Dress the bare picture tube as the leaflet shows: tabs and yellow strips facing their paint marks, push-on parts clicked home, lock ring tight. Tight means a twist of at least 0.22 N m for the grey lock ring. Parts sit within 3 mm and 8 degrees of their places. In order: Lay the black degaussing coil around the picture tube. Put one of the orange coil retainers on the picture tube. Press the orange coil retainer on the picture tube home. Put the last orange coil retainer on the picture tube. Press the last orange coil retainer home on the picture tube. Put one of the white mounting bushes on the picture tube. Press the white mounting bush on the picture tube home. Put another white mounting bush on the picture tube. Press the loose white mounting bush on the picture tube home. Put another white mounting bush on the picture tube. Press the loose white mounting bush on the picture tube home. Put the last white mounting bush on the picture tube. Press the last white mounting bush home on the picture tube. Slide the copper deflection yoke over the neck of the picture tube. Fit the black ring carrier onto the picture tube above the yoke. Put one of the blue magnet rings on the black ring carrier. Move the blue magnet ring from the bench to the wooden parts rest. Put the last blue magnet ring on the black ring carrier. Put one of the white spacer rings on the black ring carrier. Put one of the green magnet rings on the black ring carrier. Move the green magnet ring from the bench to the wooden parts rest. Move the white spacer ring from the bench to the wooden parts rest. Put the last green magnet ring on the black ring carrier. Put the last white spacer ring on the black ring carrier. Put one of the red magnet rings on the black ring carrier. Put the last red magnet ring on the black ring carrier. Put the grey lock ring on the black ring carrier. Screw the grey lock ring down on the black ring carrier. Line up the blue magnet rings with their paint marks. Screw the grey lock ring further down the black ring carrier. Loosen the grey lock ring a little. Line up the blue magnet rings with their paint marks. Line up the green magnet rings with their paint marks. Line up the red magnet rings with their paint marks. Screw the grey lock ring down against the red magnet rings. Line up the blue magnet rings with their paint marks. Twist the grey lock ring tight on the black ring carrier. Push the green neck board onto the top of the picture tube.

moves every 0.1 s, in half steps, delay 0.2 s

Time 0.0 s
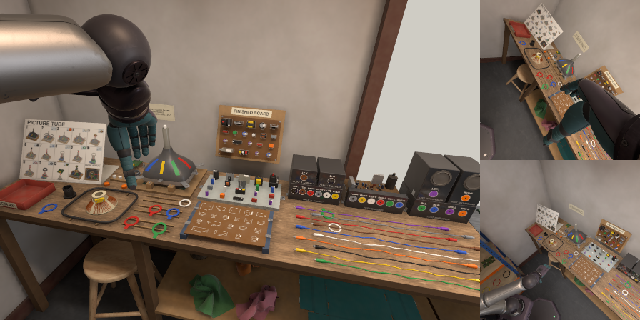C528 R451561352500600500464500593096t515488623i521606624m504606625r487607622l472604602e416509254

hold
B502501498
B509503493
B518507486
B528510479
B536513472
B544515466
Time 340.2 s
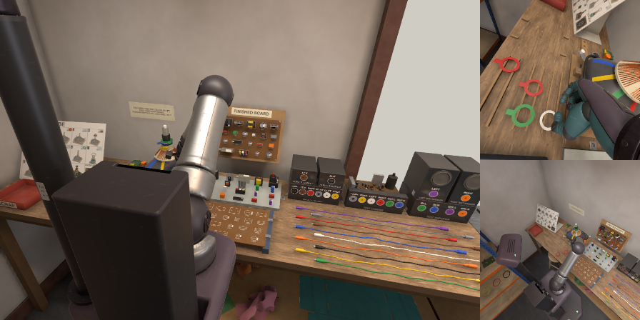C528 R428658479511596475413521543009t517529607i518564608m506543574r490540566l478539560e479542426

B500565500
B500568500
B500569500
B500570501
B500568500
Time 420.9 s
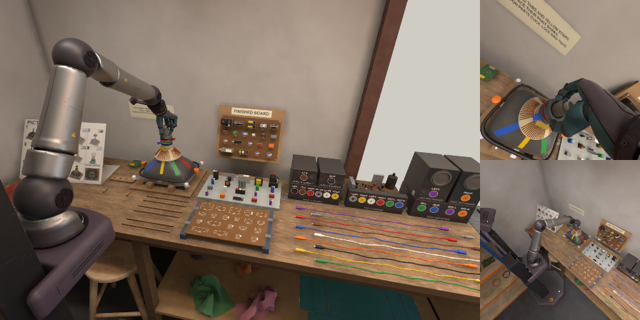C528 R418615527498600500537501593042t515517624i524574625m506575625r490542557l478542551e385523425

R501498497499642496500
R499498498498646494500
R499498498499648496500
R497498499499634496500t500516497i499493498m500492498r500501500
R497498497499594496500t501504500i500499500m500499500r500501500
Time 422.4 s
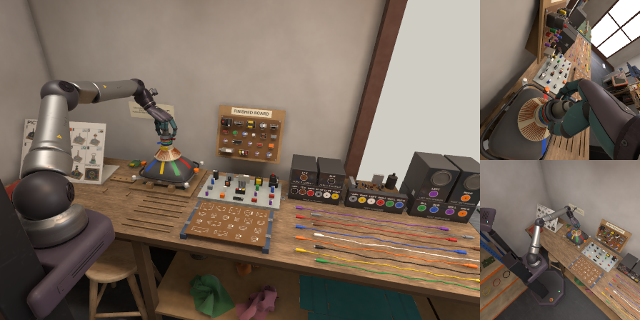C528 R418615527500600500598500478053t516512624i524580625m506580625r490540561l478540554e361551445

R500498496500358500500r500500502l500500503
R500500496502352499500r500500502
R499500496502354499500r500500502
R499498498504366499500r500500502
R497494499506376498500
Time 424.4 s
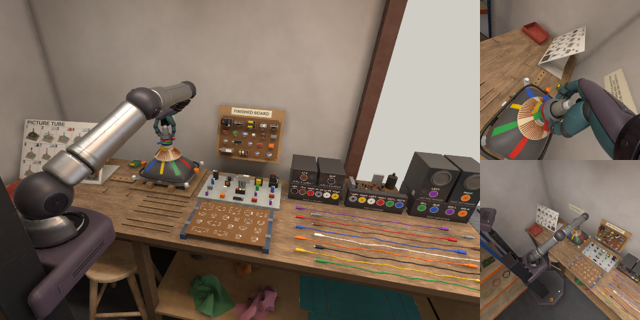C528 R417614527500600501401500516047t515513624i524576625m506576625r490540566l478539559e428556440

Rt501523496i499489498m499490497
Ri499489498m500489497r500500497l501501497
R499498498500502500500t501522496i499487498m500487497r500500497
R500498500500528500500t501522495l501500498
R500498500500566500500r500500497l500500498
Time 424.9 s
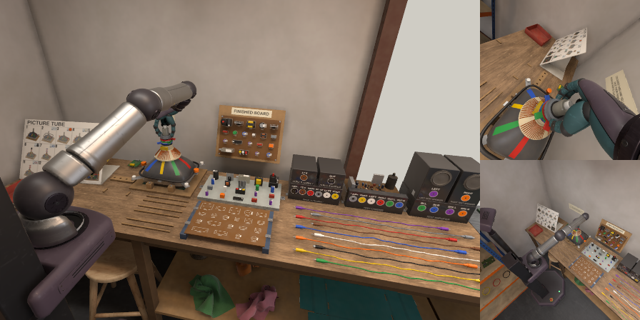C528 R417615526500600500401500515042t515518624i523575625m506575625r490540563l479540556e428556440

R499500498500602500500t501523495l500500498
R499500498500626500500
R501500497502640499500r500501497l500501498
R501500497502644499500
R501502497502642499500
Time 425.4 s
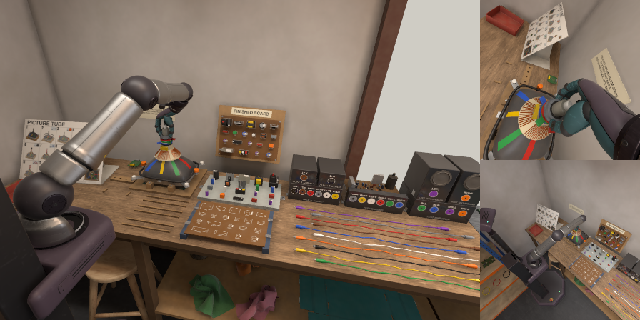C528 R417615527500600499423501564042t515517624i524574625m507574625r490540559l479540554e427538426

R501502497502632499500i499490498r500501499l500501499
R503502497502624499500
R503502497500616500500
R501502497500614500500t503524495r499501499l500500499e309498529
R501502497499616498500
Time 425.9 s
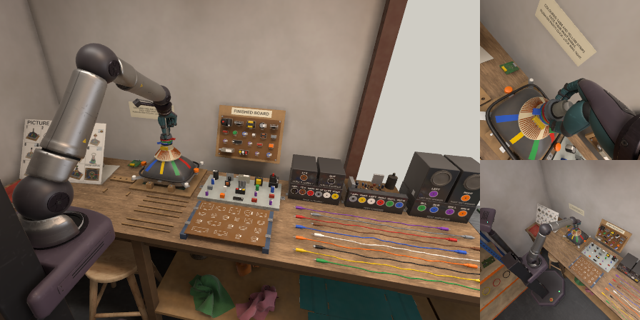C528 R417615527500600500505501600042t514517624i524574625m507574625r490542557l478542552e400523422

R501502497499626498500
R501500497499634496500
R499500498499642496500
R499498498499646496500
R499498498499648496500
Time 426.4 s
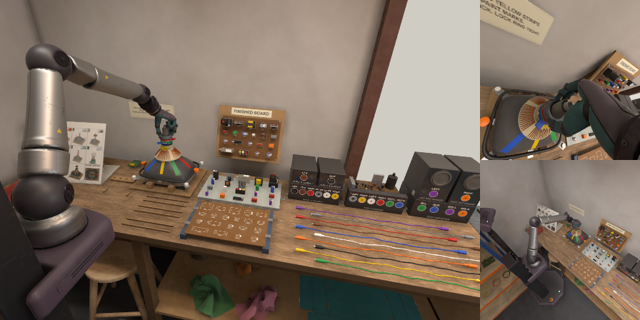C528 R418615527498600500577502563042t516516624i524574625m507574625r489542556l478542551e366532432

R499500498499634496500t501516498i499493499m500494499
R499500498499594496500t501504500i500499500m500499500
Rt502499500i500502500m500501500
Rt503497500i500504500m500504500
R497500497t502496500i500507500m500506500r500500501l500500501
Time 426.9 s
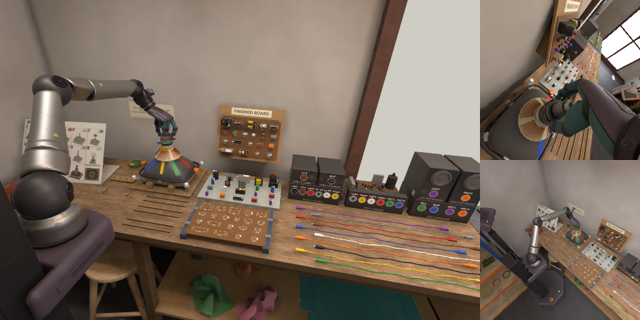C528 R418615527500600501598501482044t513515625i524573625m507574625r489542556l478542551e361552445

Rr500500503l501499504
Rt500499500r500499504l500499503
Rt500501500r500498507l501498505
R499498498498486501500l500500503
R502498499500446500500r500500503l500500503
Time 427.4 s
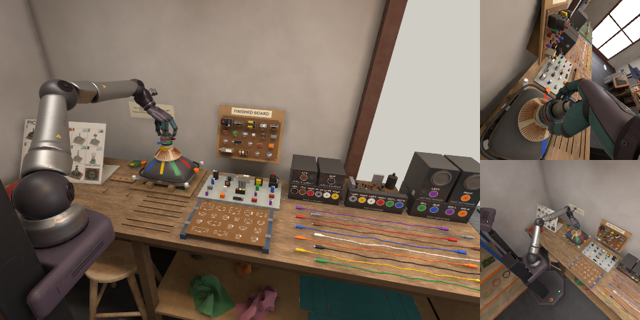C528 R418615527500600501597500477054t515511625i524580625m507580625r490542559l478541554e362553446

R501498497500404500500t500501500r500500502l500500502
R503498497500374500500r500500502
R500498496500360500500l501500501
R500500496500354500500l501500501
R499500496502356499500
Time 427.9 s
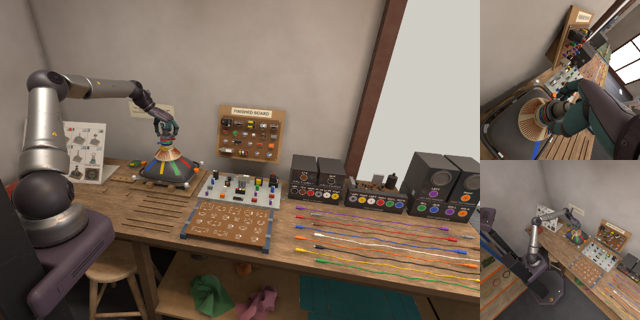C528 R418615527499600500597501526053t515512625i524580625m507580625r490540565l478540558e361538436

R499498496504366499500
R499494498506376498500l500499501
R500492500506384500500
R502490499504386500500
R502488499503386501500
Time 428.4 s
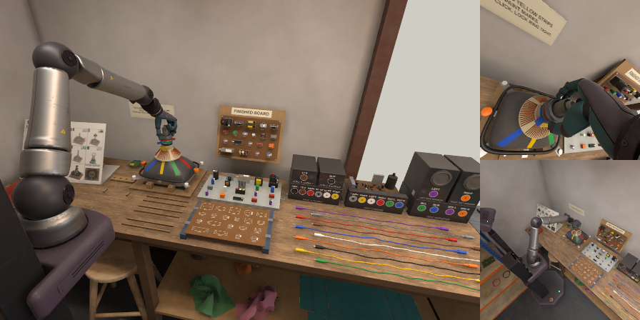C528 R417616526500600498537502593053t515513625i524581625m507581625r490540566l478539559e390523425

R502486499503378503500
R503488501503368503500
R504490500504358505500
R506492500504354505500
R507494497504356505500
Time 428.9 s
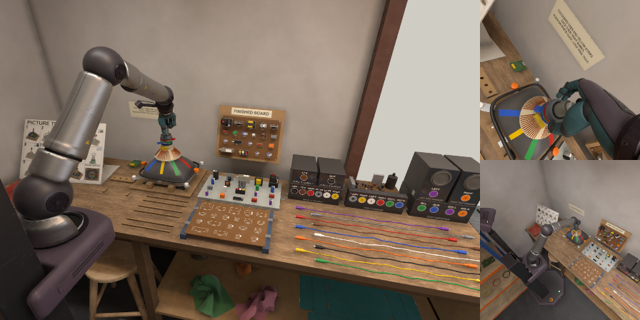C528 R417616527502600498457503590053t515513625i524581625m507581625r490540566l478539560e421532424

R507496495501362504500i500497500m500498500
R504498494501392504500t499500500i500495500m500495500
Ri500495500m500495500
Ri500495500m500495500
R502498495498490501500t500503500i500499500m500499500
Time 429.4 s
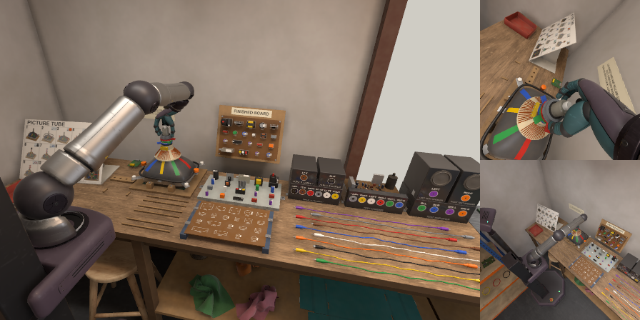C528 R417615527500600501403500523050t515512625i524577625m507577625r490540566l478539560e429555438

Rt500510499i499497499m500497499r500500499l501500499
Rt501518498i499493499m500494498r500500497l501501497
Rt502523496i499489498m499490497
Rt501521496i499489498r500500497l501501497
Ri499487498m500488497
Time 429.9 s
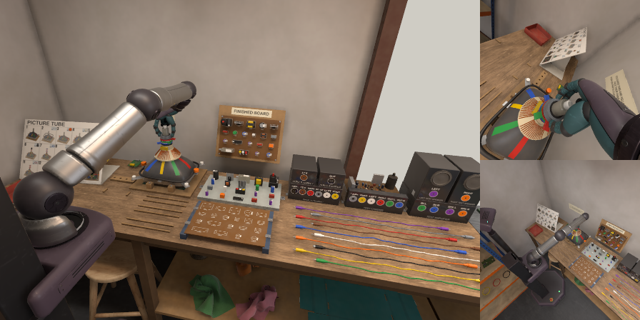C528 R417615527500600500401500515043t515517625i524575625m506575625r490540564l479539558e428557440

Rt500509499i499494499m500495499l500500499
R499500498t500499500i500501500m500501500r500500501l500500501
Rt500497500i500503500m500503500
Rt500496500i500505500m500505500
R500494496t500495500i500506500m500506500r500500502l500500501
R500488496t500497500i500504500r500500502l500500502
R500474496m500502500r500500502
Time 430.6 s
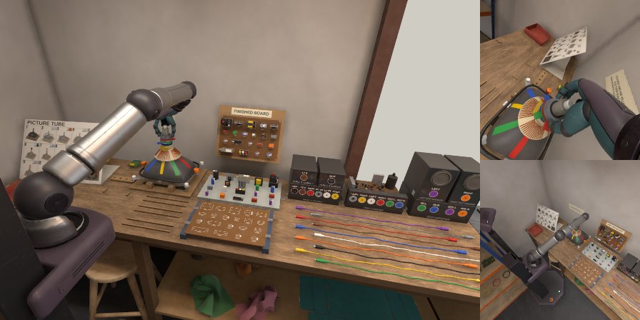C528 R417615527500600500401500515050t515514625i524579625m506579625r490540563l479540557e428557440

R499464498
R499450498r500500501l500499501
R499442496
R499450498
hold
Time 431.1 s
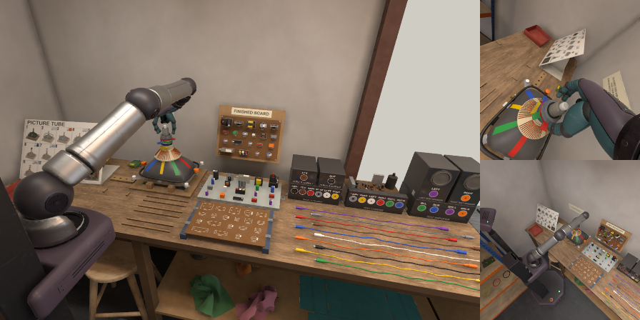C528 R418609527500600500401500515055t515511625i524582625m506582625r490540566l478539559e427555440

Rl501500500
hold
hold
R500498496
Rt500497500i498505501m500493497
Rt500489501i496513501m499475485
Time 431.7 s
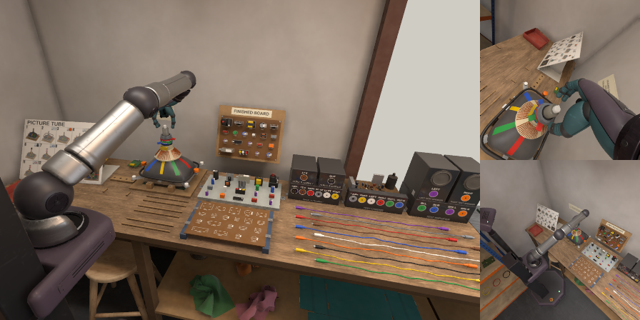C528 R417604527500600500401500515055t515511625i524582625m506582625r490540566l479539559e426555440

Rt500481500i494520500m499465466
Rt500481498i493518497m500473460
Rt500487497m501486466
hold
Rm501499492
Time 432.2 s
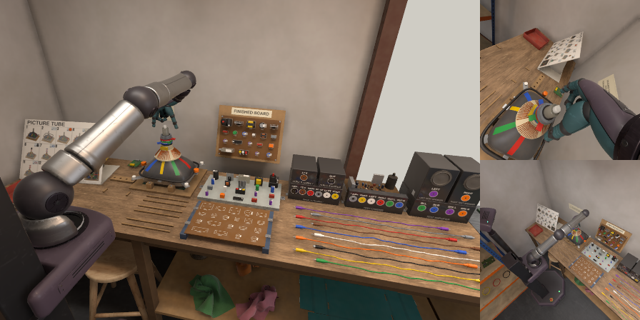C528 R418604527500600500401500515069t515490624i516604624m506545582r490540566l479539559e426555440

Rt500499500
Rm500500499
hold
hold
hold
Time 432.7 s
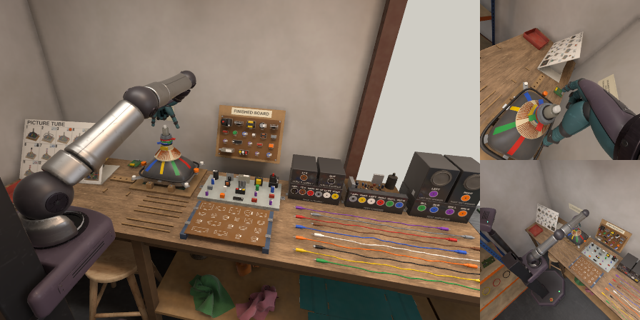C528 R418604527500600500401500515072t515488623i515606623m506543574r490540566l479539559e426555440

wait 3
R499498498500502500500t500501500i500498501
R496498495500510500500t500512501i500481502
R495496493498522501500
R492496490498538501500t500515501
R489494487496554501500t500513500i500489500
R486494486494568502500t500514500i500488500
R485494484494576502500t500513500i500488500
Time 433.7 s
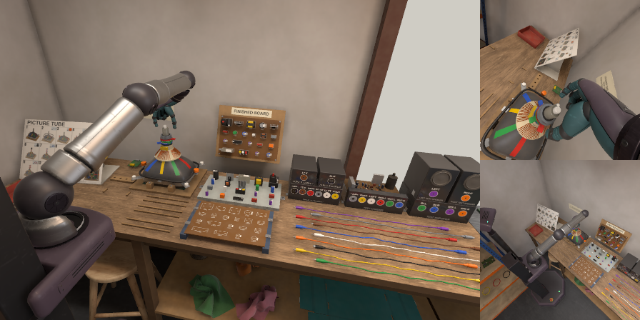C528 R417604526500600499404500528048t515502624i515587625m506543574r490540566l479539559e428548435

R483496483495582504500t500512500i500488500
R481496484495584504500t500510500i500489500
R478496483496584506500t500509500i500495500
R476496483496584506500t500505500
R476496483498584507500t500504499i500493498m500500499
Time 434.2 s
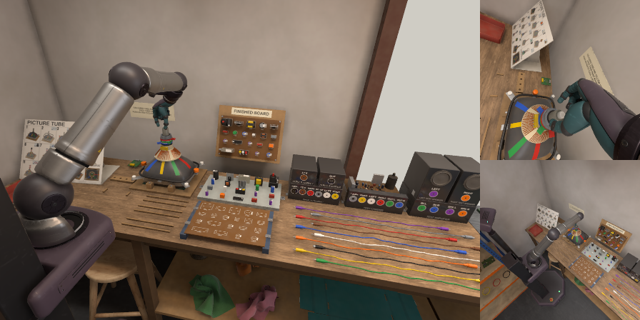C528 R413603523496600496432500573020t515521624i515568626m506543574r490540566l479539559e424531421

R475496484498584507500t500503500i499498500m500501500
R475496484500584506500t500504499i500495499m500500499
R475496484500584506500t501513497i502489497m500500498r500500497l500500498
R475498484500586506500t500502500i500498500m500500501r500500501l500500501
R476500483500586506500t501507498i501493498m500500499r500500499l500500499
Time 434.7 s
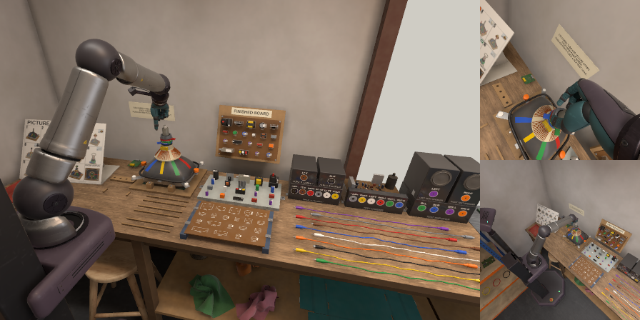C528 R408603521489599498483500598011t515527624i515564625m506544574r490540566l479539559e409519413

R477500485501586508500t499494502i498508502m500500502r500500502l500500501
R480500486503584507500m500500501
R482502488505584507500r500500501
R483502489504584505500
R486504491504586505500i500501500
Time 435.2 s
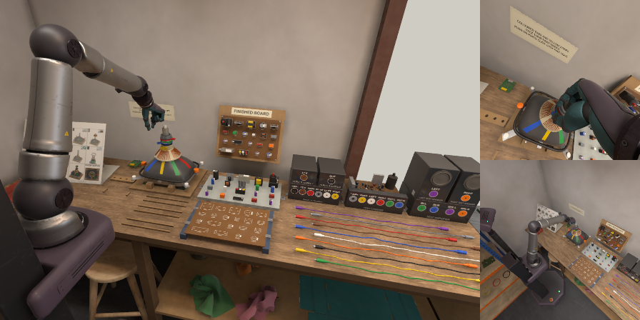C528 R403603519485599506540501592010t515529624i515564625m506544574r490540566l478539559e387515410

R490506491506586504500
R493508492508586503500
R495510493508586503500
R499512496507586502500
R503516497507586502500
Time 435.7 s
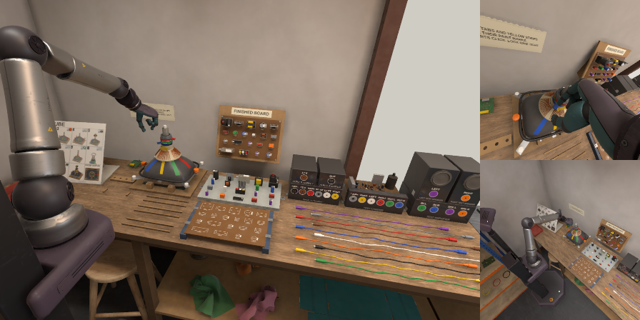C528 R400605517488598517583500555012t515527624i515565625m506544574r490540566l478539559e366519413

R506518500507586502500
R507520502509584501500
R507520502508584499500
R510520503508584499500
R510520505506584498500
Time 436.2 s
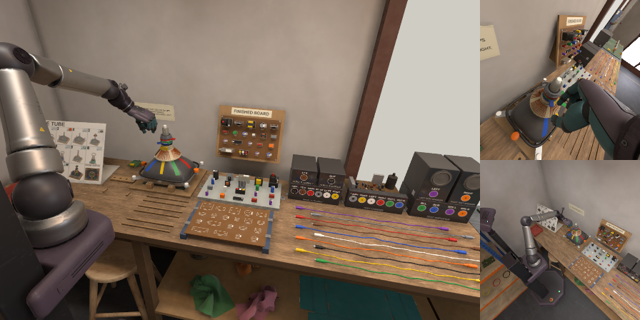C528 R401609518500597526600500500012t515527624i515565625m506544574r490540566l478539559e352530422

R512520504506584498500
R513522506506584498500
R510520505506584498500
R510518505505580496500
R510516505505572496500
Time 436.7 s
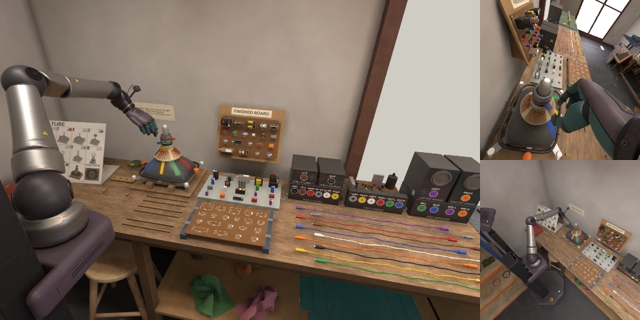C528 R404613519517595525583500445012t515527624i515565625m506544574r490540566l478539559e351546437

R510514503503558497500
R509510501501546497500
R506506500
R504502499500514500500
hold
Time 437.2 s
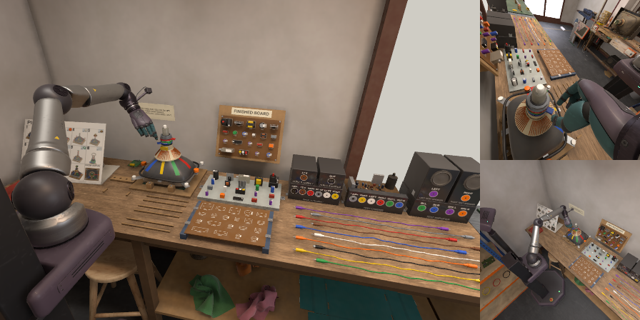C528 R406616520529594518552500414012t515527624i515565625m506544574r490540566l478539559e358559448

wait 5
R504498499
hold
hold
hold
hold
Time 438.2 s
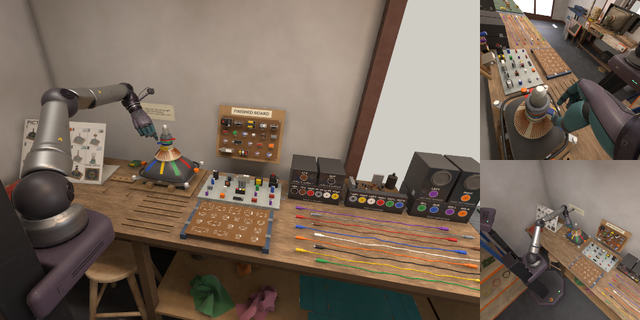C528 R407616521530594516549500413012t515527624i515565625m506544574r490540566l478539559e359560449

R509514501
R514526503
R517534504
R511530502
R506524500
R504518499
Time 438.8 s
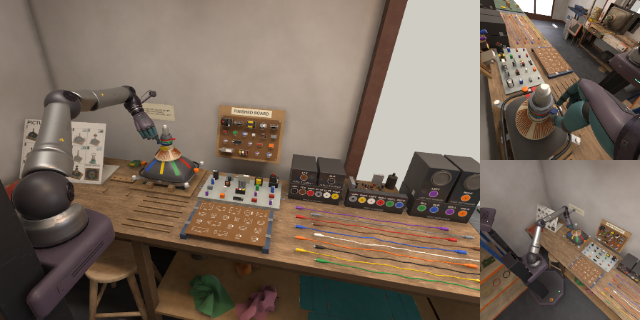C528 R408620521530594516549500413012t515527624i515565625m506544574r490540566l478539559e360562450

R501512497
R501510497
hold
hold
hold
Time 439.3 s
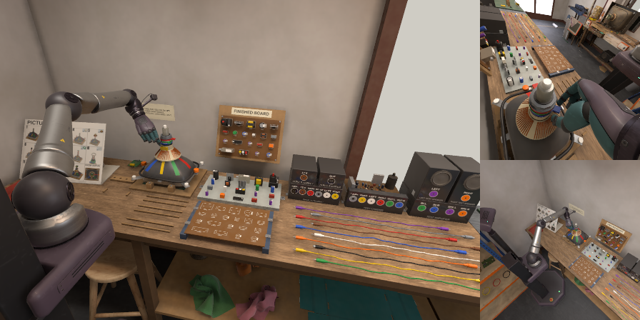C528 R409623522530594516549500413012t515527624i515565625m506544574r490540566l478539559e360563451

Rt500506500i500496500
hold
Ri500496500
Rt501506499i501495499m500500499r500500499
Rt501500500i500499500m499500500r500500499
Rt501506498i501494498m500500499l501500499
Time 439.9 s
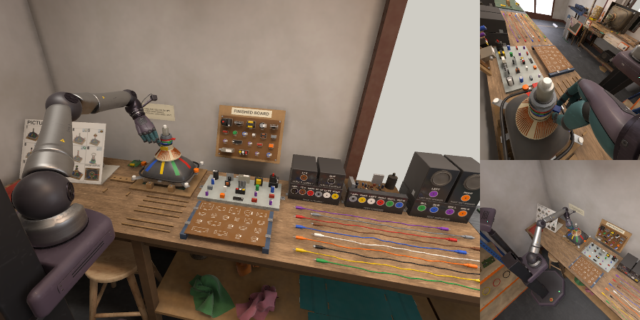C528 R409624522530594516549500413004t515533624i515561625m506544574r490540566l478539559e360563451

Rt501510497i502490497m500500497r500500497l501500497
Rt501511496i502489496
Rt501511496m500500497r500500497
Rm500500497r500500497l501501498
Rt500512496i501489496m500500497l501501498
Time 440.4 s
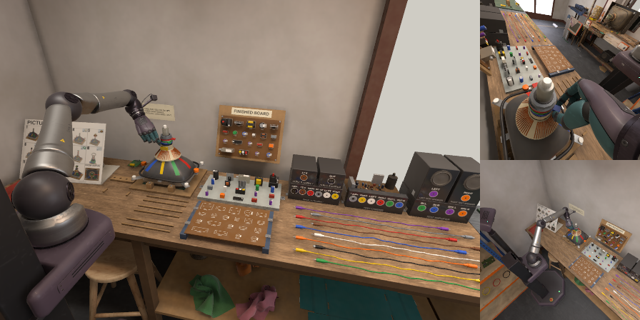C528 R409624522530594516549500413001t516535623i516559625m506544571r490540562l479539556e360563451

Rt501514495i502486495m500500497r500500497l500500498
Rt501516495i502485495m500500497r500500497l500500498
Rt502515495m500500497l500500498
Rm500500497r500501498l500501498
R503498497502496499500t501511497i502489496m500500497r500501498
R502498495502492499500t501508498i502492497l500501499
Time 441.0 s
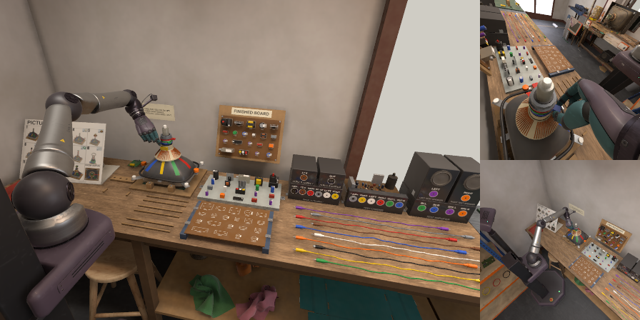C528 R409624522530594516549500413001t515536624i516559625m506544566r490540558l479540553e360563451

R504498494500488500500t501506498i501494498m500501498r500501499l500501499
R503498492500488500500t500504499i500496499m500501499r499502499
R506498493500488500500i500496499m500500501r499502500
Rl500500501
Rr500500501
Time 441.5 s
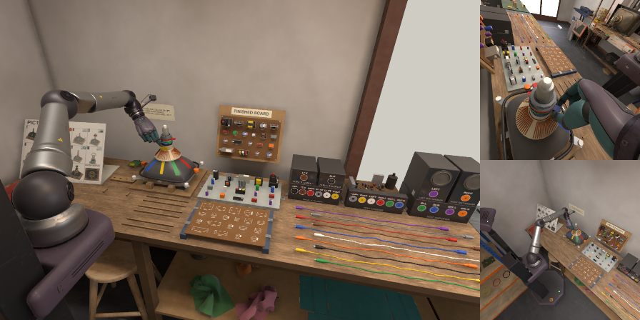C528 R409624521529594519554500416003t515534624i516560625m507545563r490542557l478541551e357561449

Rt501503499i501496499m500500502r500500501
Ri500497499r500499502l501499501
R501498497t500502499m500500503l501499502
Rt500503499r500499502
Rt500506498i501495498m500500501r500500501
Rt501510497i502491497m500500499r500501499l500501499
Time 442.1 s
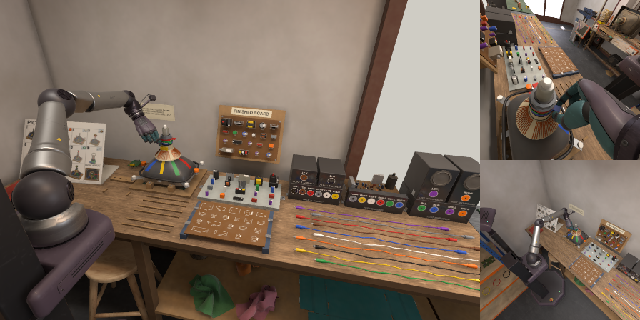C528 R409624521529594519556500417003t515534624i516560625m507544566r490542559l479540554e357560448

Rt500505499i500496499m500500499r500500499l500500499
R501500497t500499500i500501500m500500501l500499500
Rt500497500i499503500m500500501l500499501
Rt500497500
R500496496
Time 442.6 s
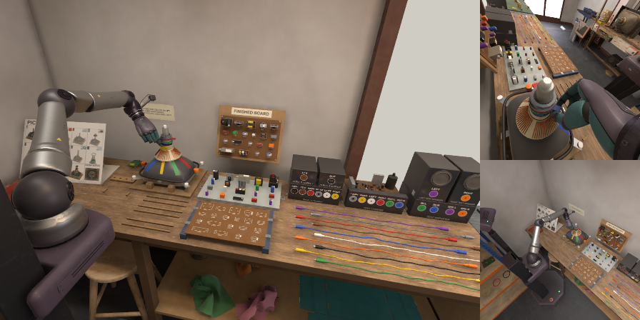C528 R409624521529594519556500417003t515534624i516561625m507544567r490541559l478540553e357560448

R498490494t500498500m500500502r500500502l501500502
R495482491m500499503r500500503l501499503
R489472487i500501501m500498504r500500504l501499504
R486470486t500499501m500499504l500500503
Rr500500502l500500502
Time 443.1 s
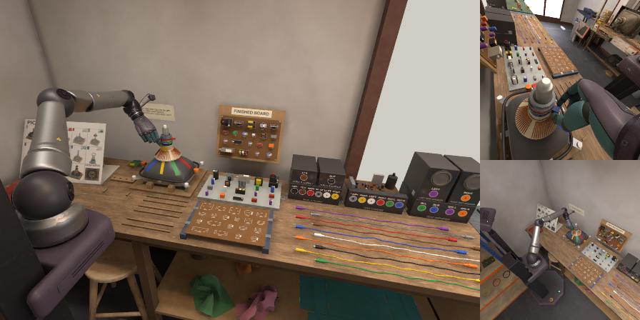C528 R408622520529594519556500417007t515531624i515563625m507543570r490541561l479539556e356559447

Rr500500502l500500502
Rm499501502
hold
Rr500499501
hold
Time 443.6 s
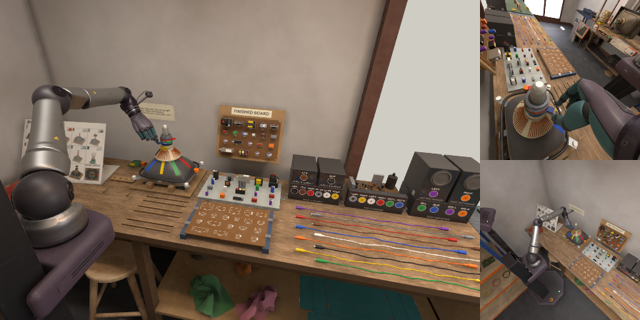C528 R407619519529594519556500417008t515530625i515564626m506543573r490541565l478539560e355557446

R501498497t500499500i500502500m500500501
Rt500490502i500513502m500501512
Rt500475502i501526502m499512533
Rt500465499i504534499m499541546
Rt500468497i508528497m499553538
Ri507517496m501549518
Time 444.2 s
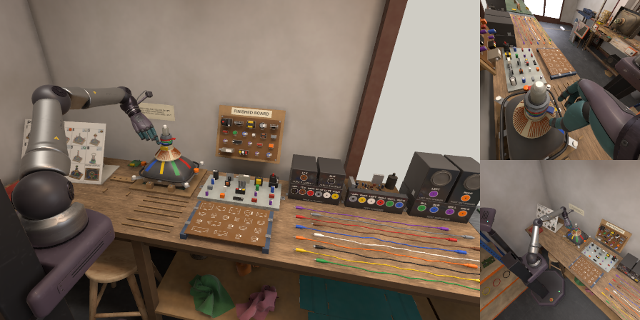C528 R407619519529594519556500417049t515508627i517589628m505555608r490540566l478539560e355557446

Rm502529503
hold
hold
hold
hold
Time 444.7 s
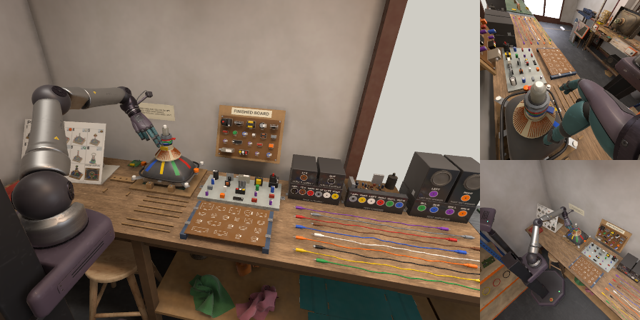C528 R407619519529594519556500417096t515488623i524606624m507606625r490540566l478539560e355557446

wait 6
R502494493501490502500t500513502i500488502m500492500
R502490489499478503500t500516502i500483502m500488500
R501482485499462503500t500514501i500485501m500488500
R501478480497448503500t500509500i500489500m500488500
R502474478497434503500t500508500i500497500m500488500
R501470474494426502500t500504500i500496500m500495500
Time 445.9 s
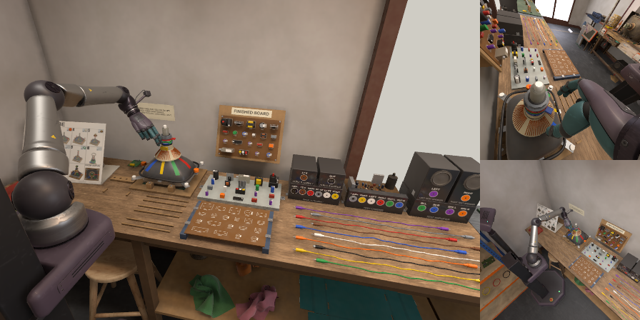C528 R406617518524594523569500428070t515505625i523588626m507592625r490540566l478539560e351550440

R501468474494420502500t500503500i500497500m500495500
R501466474493418503500t500499500i500501500m500499500
R501466476493418503500t501507499i500498499m500495499r500500499l501500499
R501464476492418501500t500501500i500499500m500498500r500500501
R503464480494418500500t501510499i500493500m500494499r500500498l500500498
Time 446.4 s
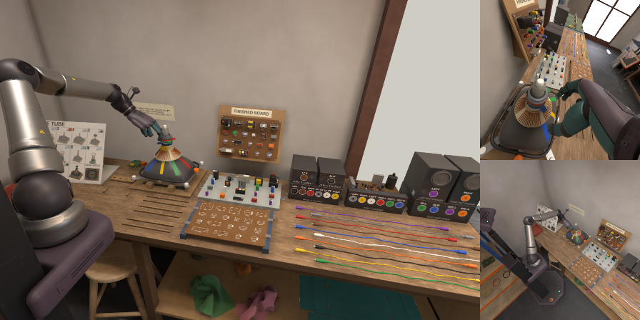C528 R406611514507596527596500473059t515510625i524585626m507584625r490540566l479539560e350533424

R502464482493418498500t500498500i500499500m500501500r500500501l500500501
R503464486495418498500l500500501
R504464488495418498500
R505466490495418498500
R506466493494416496500
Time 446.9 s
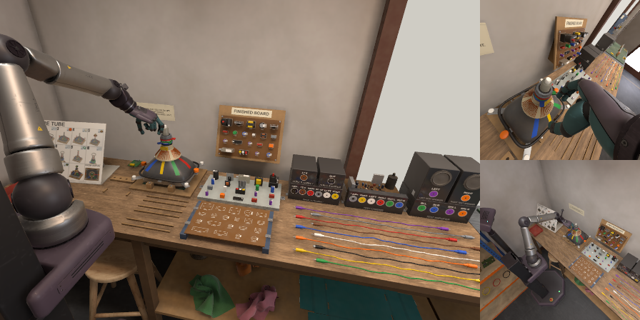C528 R405605511493597522596500529056t515512625i523582625m507583625r490540566l479539560e361519410

R506468498494416496500
R507470502496416495500
R508472505496418495500
R512474508498418494500
R513478512499416492500
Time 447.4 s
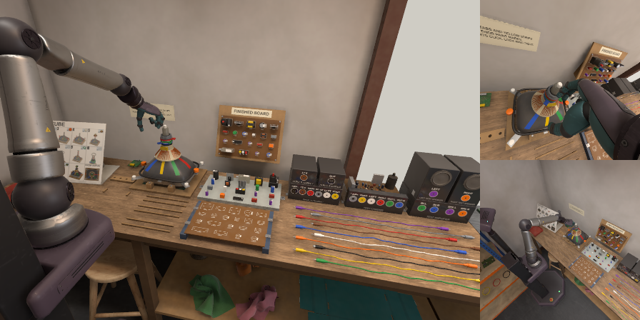C528 R406599510485598512565501576056t515511625i523582625m507583625r490540566l479539560e379512403

R512482515500416494500
R514486518500416494500
R514490520500416494500
R517494521502416493500
R518496523502416493500
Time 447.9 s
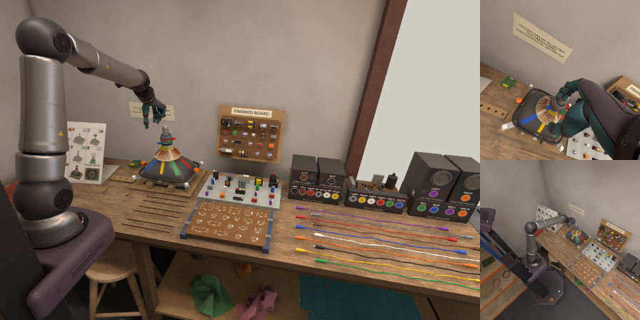C528 R408596513487599501514500599056t515511625i523582625m507583625r490540566l479539560e396513404

R518500523503416492500
R518502525504416494500
R518506525504416494500
R518506525505416496500
R518508525505418496500
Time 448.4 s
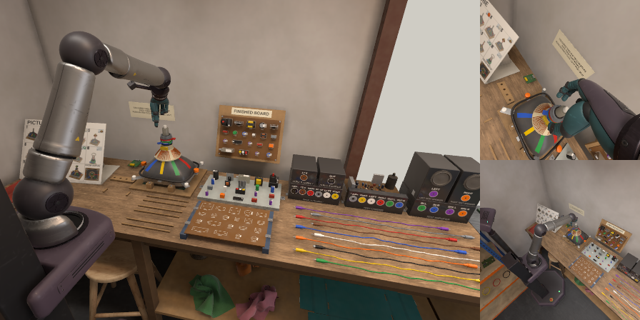C528 R412596518493600496458500591056t515511625i523582625m507583625r490540566l479539560e411521414

R518508523507418495500
R517510521507418495500
R514510520507418495500
R514510518505422496500
R513510516506430498500
